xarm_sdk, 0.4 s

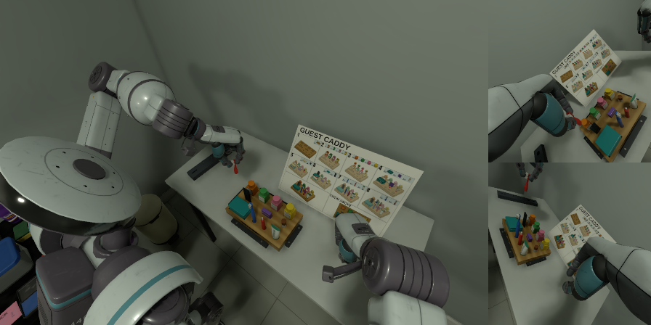R 495 -457 1031, 0 0 -100, 83 56 0, 4, tips 21 41 153, 24 76 155, 9 54 93. L 531 -53 1088, 2 -1 -100, -91 42 -2, 0, tips 22 -44 152, 24 -72 154, 9 -55 79. Camera 221 -454 1634, 45 50 -74, 63 -76 -13
right.set_servo_cartesian([495.0, -456.7, 1030.6, -180.0, 0.3, 123.7])
right.set_gripper_position(30)
right.move_thumb(21.0, 40.5, 152.7)
right.move_index(23.6, 76.1, 154.8)
right.move_middle(8.9, 54.2, 92.6)
left.set_servo_cartesian([531.4, -52.5, 1088.1, -178.6, -0.1, -114.6])
left.set_gripper_position(0)
left.move_thumb(21.7, -44.0, 152.4)
left.move_index(24.2, -72.5, 154.2)
left.move_middle(9.0, -55.2, 78.9)

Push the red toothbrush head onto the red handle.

right.set_servo_cartesian([493.9, -456.9, 1031.0, -180.2, 0.3, 123.8])
right.set_gripper_position(29)
right.move_thumb(20.9, 40.3, 152.8)
right.move_index(23.5, 76.1, 154.8)
right.move_middle(8.9, 54.2, 92.4)
left.set_servo_cartesian([497.1, -149.5, 1062.7, -177.9, 0.1, -93.7])
left.set_gripper_position(3)
left.move_thumb(22.9, -54.9, 149.0)
left.move_index(26.0, -61.7, 150.7)
left.move_middle(9.0, -55.2, 78.8)
